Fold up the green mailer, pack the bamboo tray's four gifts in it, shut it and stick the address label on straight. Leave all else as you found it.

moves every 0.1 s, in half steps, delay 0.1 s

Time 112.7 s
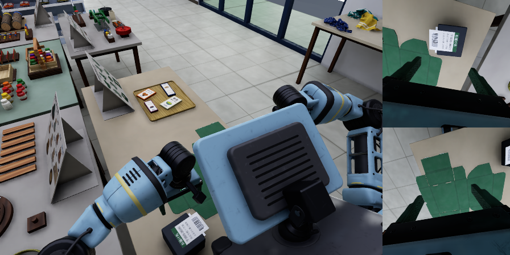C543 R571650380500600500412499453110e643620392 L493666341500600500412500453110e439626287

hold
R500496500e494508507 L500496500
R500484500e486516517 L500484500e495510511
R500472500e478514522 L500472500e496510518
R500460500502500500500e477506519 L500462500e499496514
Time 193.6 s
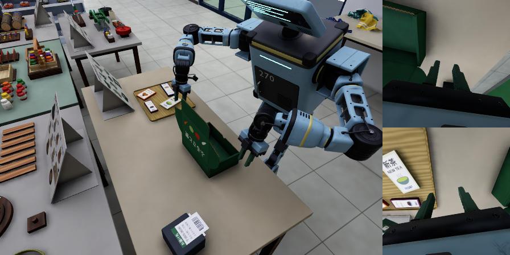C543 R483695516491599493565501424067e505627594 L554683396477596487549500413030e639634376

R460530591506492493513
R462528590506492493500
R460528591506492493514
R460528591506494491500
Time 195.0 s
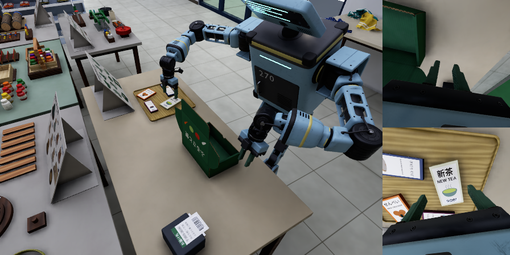C543 R469705548501600500572499431094e513627607 L554683396477597488549500413030e639634376

hold
hold
R499538494e491502488
R500574490
R500574492
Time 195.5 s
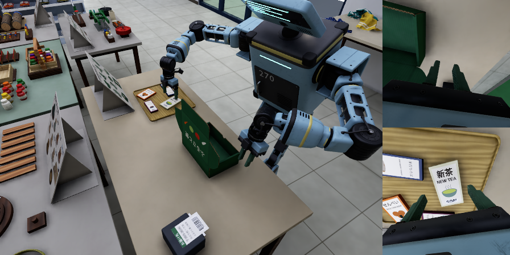C543 R469710547501600500572499431094e512629605 L554683396477597488549500413030e639634376

R500554498
R500528500
hold
hold
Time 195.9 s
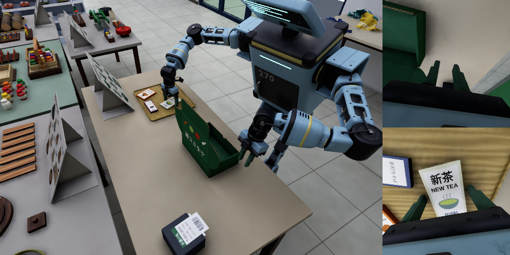C543 R469720547501600500572500431094e510631602 L554683396477597488549500413030e639634376

R500500500500498500460
R500500500500498500460
R500500500500500500460
R500500500500500500460
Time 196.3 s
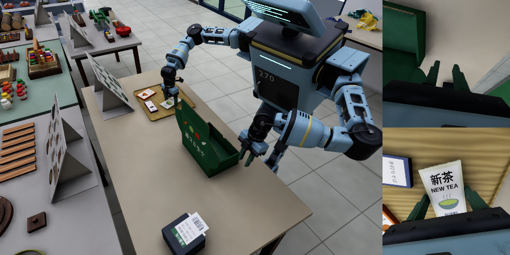C543 R469720547500600500573500431074e510631602 L554684396477597488549500413030e639634376

R500500500500500500490
R500500500500500500490
R500500500500500500490
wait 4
R500464498
R504428491500494500500
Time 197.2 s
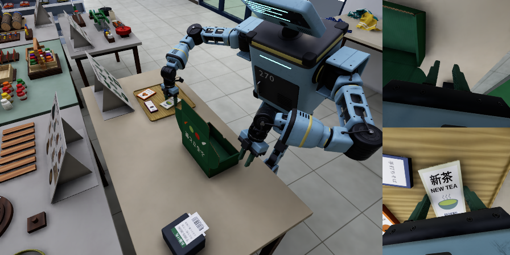C543 R469717547500600500573500431073e511630603 L554684396477597488549500413030e639634376

R517420465500478500500
R532432436500458500500
R544450410500442500500
R554466394500430498500e467494449
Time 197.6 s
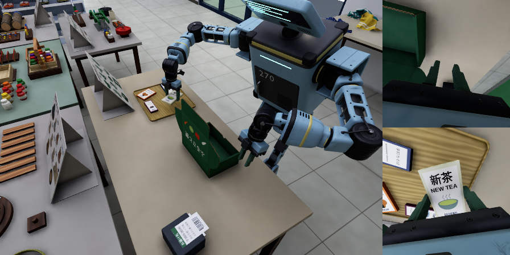C543 R474703537500600500586500450073e511628603 L554683396477597488549500413030e639634376

R557472388500426498500e461494431
R558472386500424500500e461496421
R558474386498426500500e465498416
R558476386498428500500e468498408
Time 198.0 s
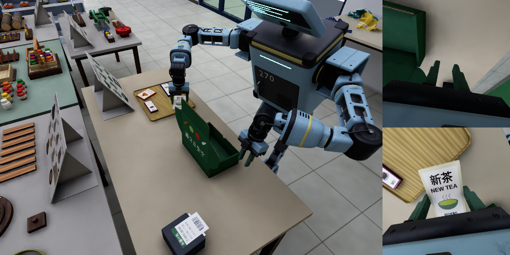C543 R488696509500600500599500511073e501627584 L554684396477597488549500413030e639634376

R558478384498438500500e473498399
R560482385500450500500e478500392
R562490387500470500500e486504388
R562496387498486500500e495504384
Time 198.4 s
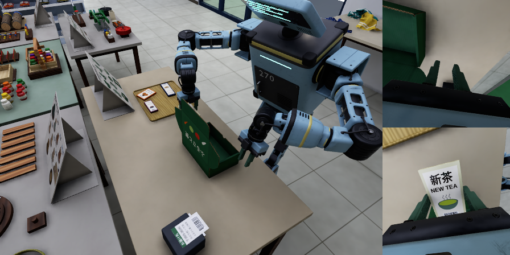C543 R502692484500600500588500547073e496627560 L554684396477597488549500413030e639634376

R560500387e505506384
R560500385e514508380
R562502385e524508380
R561506389e533510385
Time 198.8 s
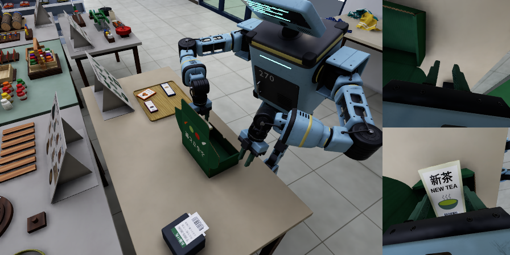C543 R515693459501600500587499549073e499628534 L554684396477597488549500413030e639634376

R557516398e539512396
R547528416
R526520453
hold
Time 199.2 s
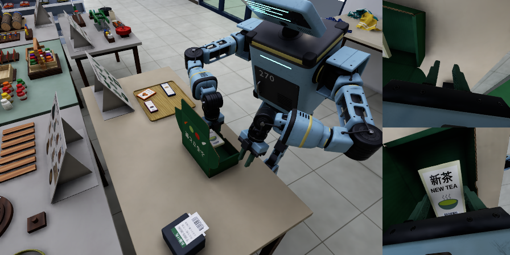C543 R526697441501600500587499549073e507631516 L554684396477597488549500413030e639634376

R498502501
hold
R500506500
R500536500
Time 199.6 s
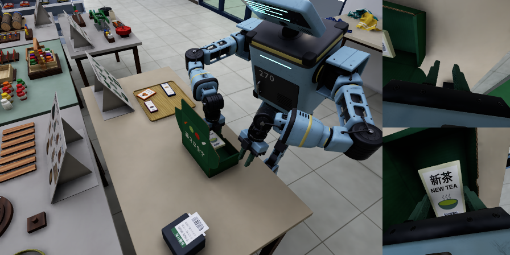C543 R525697441501600499587500548073e507632516 L554683396477597488549500413030e639634376

R500572502
R500588502500498500500
R500584502e512540493
R500564500
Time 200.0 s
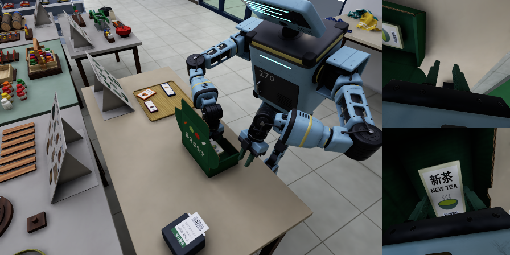C543 R525714442501600500587499549073e509641515 L554684396477597488549500413030e639634376

R500544500500500500516
R500522500
hold
hold
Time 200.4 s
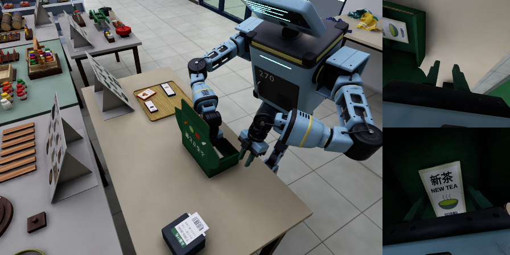C543 R525720442501600500587499549089e510644515 L554684396477597488549500413030e639634376

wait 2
R500452500
R500406502
R495388503e481440512
R492400515e479442518
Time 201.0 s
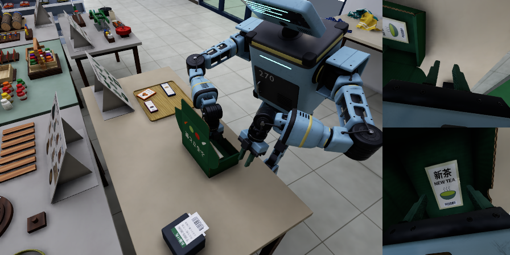C543 R525705442501600500587499549089e507636517 L554683396477597488549500413030e639634376

R469428552e466456556
R449464593500500500500e457476595
R436484614e458484617
R435494620e469490622
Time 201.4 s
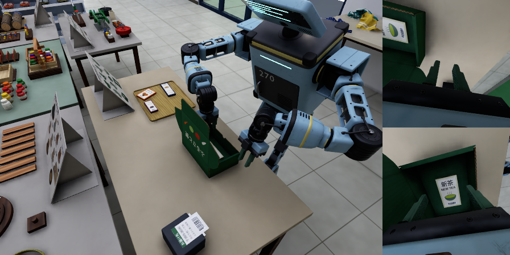C543 R515694459500600499587500549089e499629535 L554684396477597488549500413030e639634376

R432498622e478492626
R433498618500502500500e489492623
R431504617500508500500e500496621
R426502612498516500503e511496620
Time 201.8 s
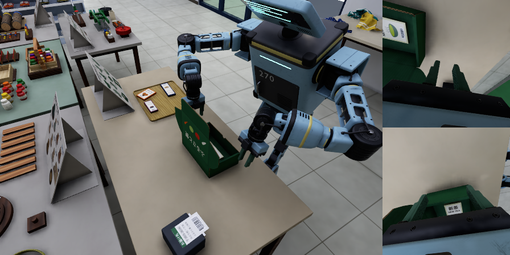C543 R500693485500600499588501547089e496627562 L554683396477597488549500413030e639634376

R421508609496526499500e518498613
R417512606494536501500e525500604
R414514603491542502500e531500596
R412514601491542502500e532502582
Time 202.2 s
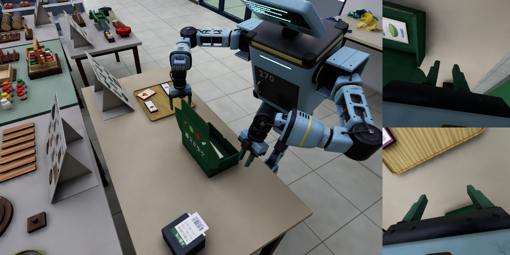C543 R482696508499600493597502523092e501627586 L554684396477597488549500413030e639634376

R412514601492542500500e532498571
R412516601492544500503e531498561
R411514600491544502500
R412516602491542502500
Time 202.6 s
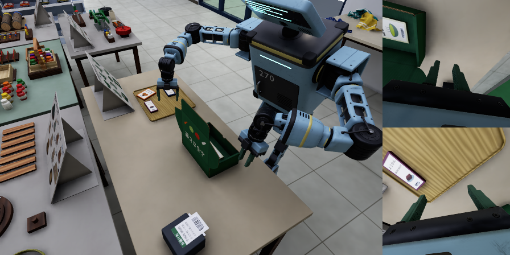C543 R462699530496599487599503490095e508627599 L554684396477597488549500413030e639634376

R412514602491542502500
R410514604491544502503
R411514600491544502500
R412512601491542502500
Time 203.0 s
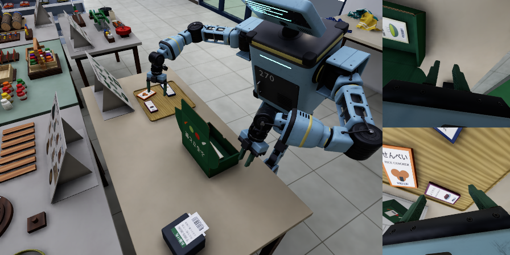C543 R442702553490598482591502458098e511628603 L554684396477597488549500413030e639634376

R415514599491540502500e488506483
R419512592491538502500
R445506559495526503500
R480504522
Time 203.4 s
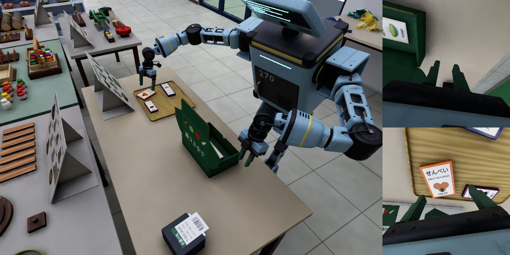C543 R426705572484597480577499436098e508630599 L554684396477597488549500413030e639634376

hold
R500500498500500500500
hold
hold
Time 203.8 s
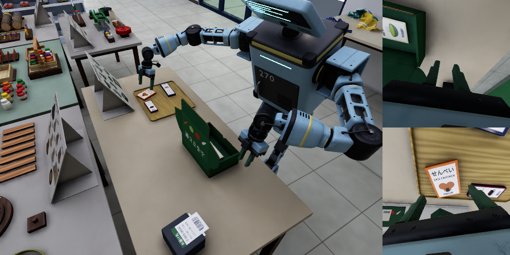C543 R426705572484597480576499435098e508631598 L554683396477597488549500413030e639634376

hold
hold
R497536495497500505500
R493570494492500508500
R495572497
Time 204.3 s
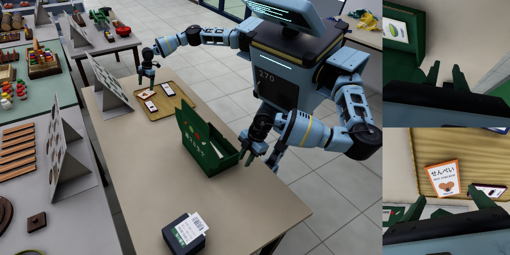C543 R426710571482596478576500435098e508634597 L554684396477597488549500413030e639634376

R498550500
R500524500500500502500
R501508502
R500500500
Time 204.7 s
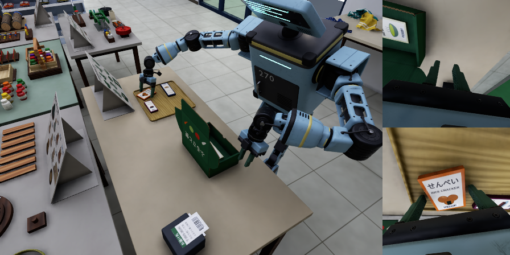C543 R425719571480595476576500435098e507638595 L554684396477597488549500413030e639634376

R500500500500500500460
R500500500500500500460
R500500500500500500460
R500500500500500500490
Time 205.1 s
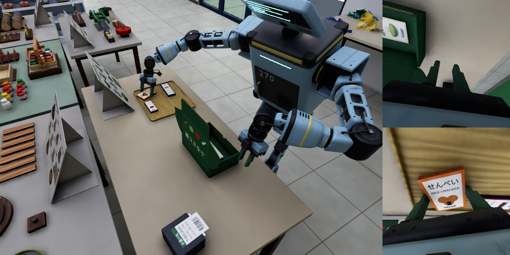C543 R425719571480595476576500435078e507638595 L554684396477597488549500413030e639634376

R500500500500500500490
R500500500500500500490
R500500500500500500490
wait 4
R501462496500498500500
R507428489500496500500
R528422470500488500500
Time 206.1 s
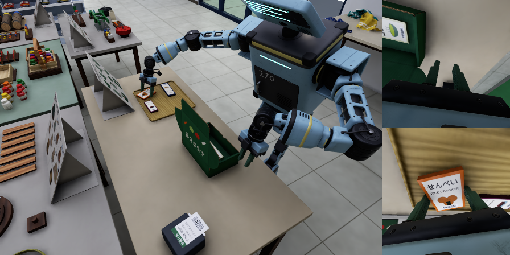C543 R425714570480595476577500436077e508634599 L553684396477597488549500413030e639634376

R552438445500476498500
R570458422500466498500e517472531
R582476406500460500500e511480521
R588486399498456500500
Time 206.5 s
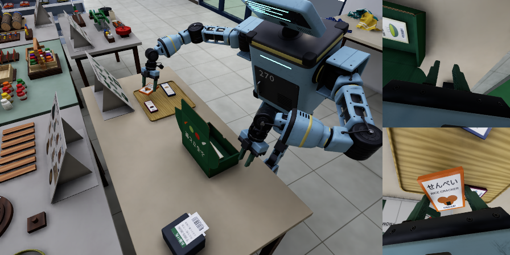C543 R437702557485595473588501453077e513627606 L554683396477597488549500413030e639634376

R589486400499456498500
R587486401500456498500
R587486401500456498500
R589486400499456498500
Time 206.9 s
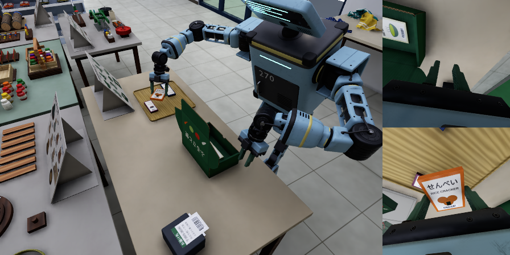C543 R457699535495595470599501484077e512627605 L554683396477597488549500413030e639634376

R587486401498458500500e480500471
R589486402500458500500e474498461
R586484405500458500500e472500454
R589486404500456498500e468506443
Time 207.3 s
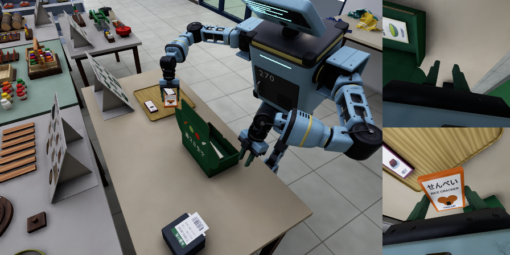C543 R476695514504595470599501516077e507628597 L554684396477597488549500413030e639634376

R585484403499458498500e468506435
R581488400498466500500e469506425
R578490397500474500500e469506415
R572496394500482500500e472508403
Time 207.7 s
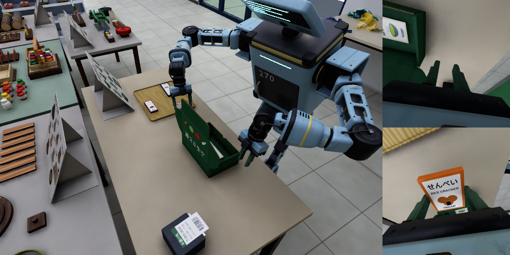C543 R495692492513595472590500544077e500629580 L554683396477597488549500413030e639634376

R567500391e477508396
R564502388498498500500e485508390
R562504387e494510388
R562502387e501510383
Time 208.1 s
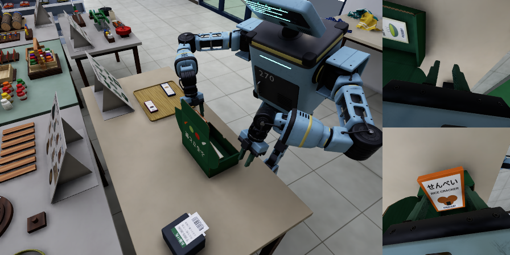C543 R510693468515595473587500549077e497631557 L554683396477597488549500413030e639634376

R561504389e509508383
R554518402
R544526418
R527522455
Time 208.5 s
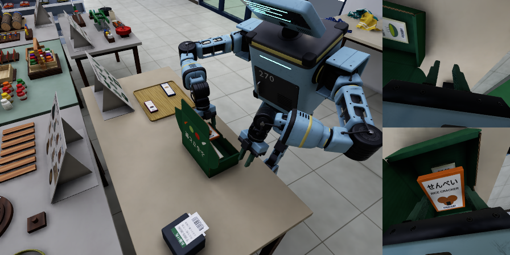C543 R523695445515595473587500549077e500634533 L554683396477597488549500413030e639634376

R507506487
hold
R500500502
R500506500
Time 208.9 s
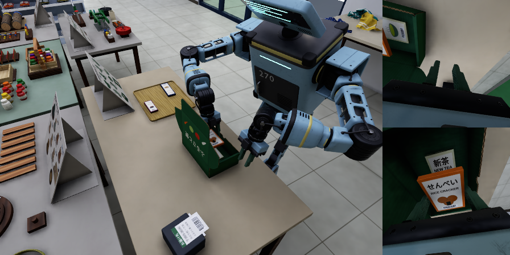C543 R525697442515595473587500549077e501635532 L554683396477597488549500413030e639634376

R500534500
R500562500
R500574500e510534494
R500570500e510530494
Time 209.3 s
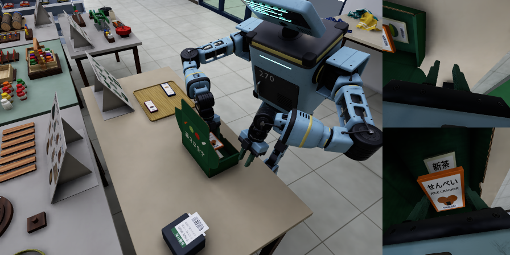C543 R525706442515595473587500549077e502640531 L554684396477597488549500413030e639634376

R500556502
R500536502500500500517
R500516500
R500506500
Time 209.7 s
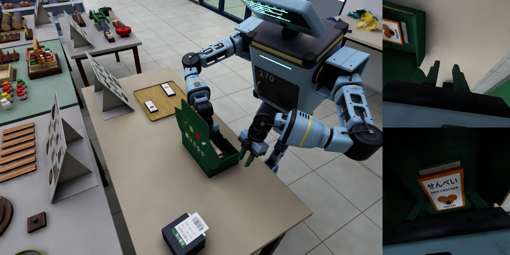C543 R525717442515595473587500549094e503645530 L554684396477597488549500413030e639634376

hold
hold
hold
R500456500
R500414502
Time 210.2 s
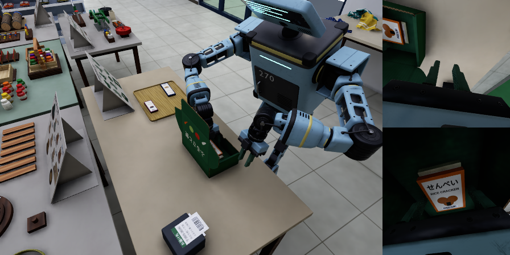C543 R525716442515595473587500549094e503643531 L554684396477597488549500413030e639634376

R494398507e484444515
R486410523e481446526
R468440558
R449474595
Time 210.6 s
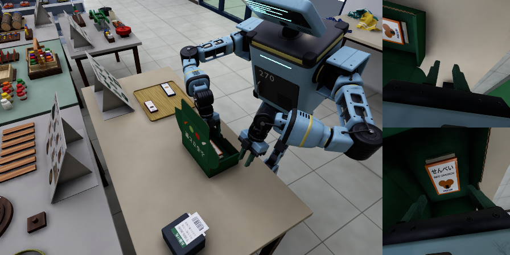C543 R523696445515595473587501549094e499633539 L554684396477597488549500413030e639634376

R439490609
R439498611e494490614
R439498609e502486612
R439496609e512488608
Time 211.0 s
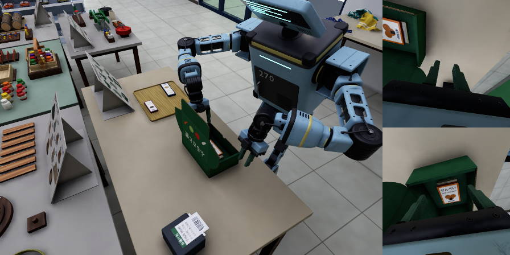C543 R509694469515595473587501549094e497631564 L554683396477597488549500413030e639634376

R442500614504500501500e518490605
R444504616506500501496e524492600
R448508617507502504500e528490591
R452510616507502504497e533488586
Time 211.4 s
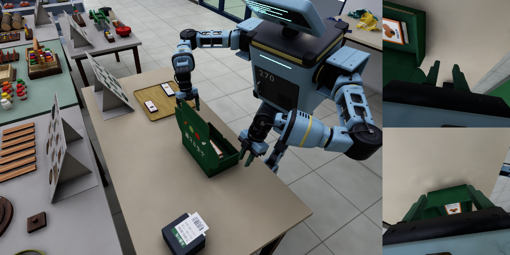C543 R496694494514596475587500549090e502629586 L554684396477597488549500413030e639634376

R453512618509502504500
R455516621511504505500
R455516621511504505500
R455514619511502505495
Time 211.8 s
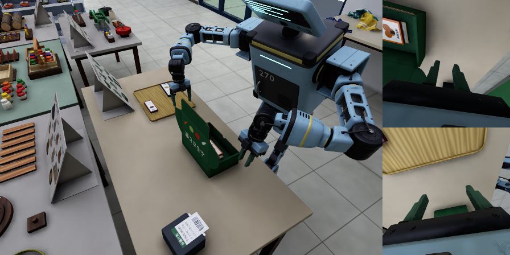C543 R486697520510598481588500547087e510627603 L554684396477597488549500413030e639634376

R455512621511502505500
R455514621511504505497
R455514619511504507500
R455514621511502507497
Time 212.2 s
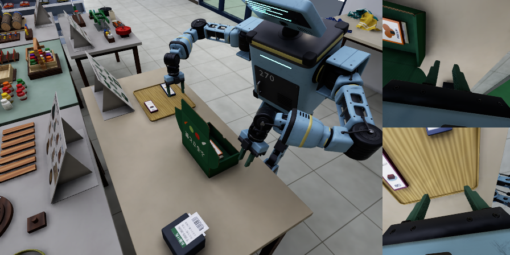C543 R476700547506599488589500545079e519625614 L554684396477597488549500413030e639634376

R455512621511502505500
R455514619511504505500
R455514621511504507500
R457512613511502505500
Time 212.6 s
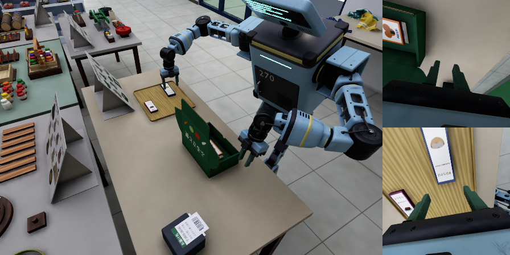C543 R466703573502600496590500543076e525623620 L554684396477597488549500413030e639634376

R473506570507502504500
R491502520503500503497
hold
R501500496500500500500
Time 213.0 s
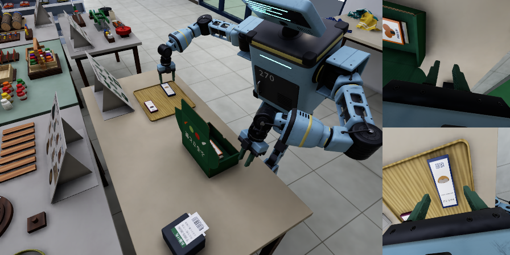C543 R461704586500600500591500542073e526623620 L554684396477597488549500413030e639634376

R500500498
hold
hold
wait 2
R496538499
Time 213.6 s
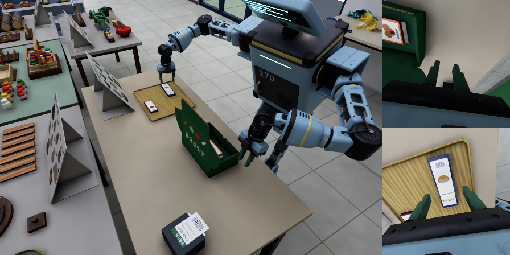C543 R461704586500600500591500542073e526623620 L554684396477597488549500413030e639634376

R492576498500498500500
R495578497
R499552498
R502526500
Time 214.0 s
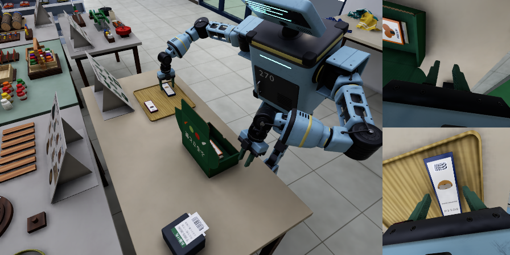C543 R460719585500600500590500543073e521627616 L553684396477597488549500413030e639634376

hold
hold
R500500500500500500460
R500500500500500500460
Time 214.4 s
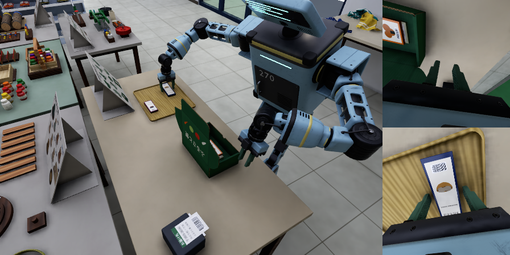C543 R460720585500600500590500543064e521627616 L554684396477597488549500413030e639634376

R500500500500500500460
R500500500500500500490
R500500500500500500490
R500500500500500500490
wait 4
R500464498
R502430490
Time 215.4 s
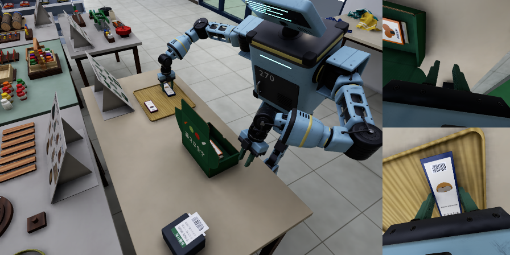C543 R461719585500600500590500543054e522626617 L554684396477597488549500413030e639634376

R513422464
R525436436
R534458409500498500500
R540476392
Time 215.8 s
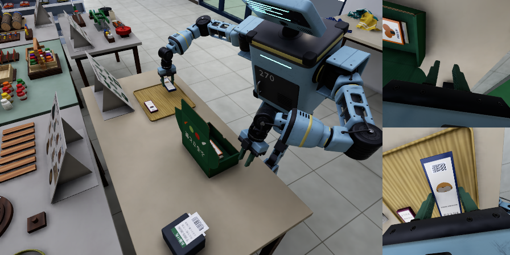C543 R464703575499600500590501543054e523624618 L554683396477597488549500413030e639634376

R544484383499496498500
R545484381
R544484383500498500500
R544484383500498500500e455510446
